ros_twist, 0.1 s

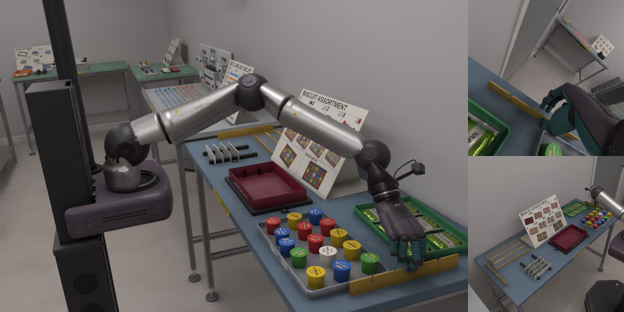R 587 -437 901, 0 0 -100, -1 -100 0, 16, tips 15 31 125, 24 62 125, 6 62 126, -10 40 66, -21 39 60. Base. Camera 30 -1115 1460, 26 91 -34, 95 -30 -7

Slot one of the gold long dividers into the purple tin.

twist: {linear: {x: 0.007, y: 0.002, z: -0.029}, angular: {x: 0.00, y: 0.00, z: 0.00}}
gripper: {position: 0.016}
thumb: {thumb_x: 0.000, thumb_y: 0.000, thumb_z: 0.000}
index: {index_x: 0.000, index_y: 0.000, index_z: 0.000}
middle: {middle_x: 0.000, middle_y: 0.000, middle_z: 0.000}
ring: {ring_x: 0.000, ring_y: 0.000, ring_z: 0.000}
little: {little_x: 0.000, little_y: 0.000, little_z: 0.000}
cmd_vel: {linear: {x: 0.000, y: 0.000}, angular: {z: 0.00}}
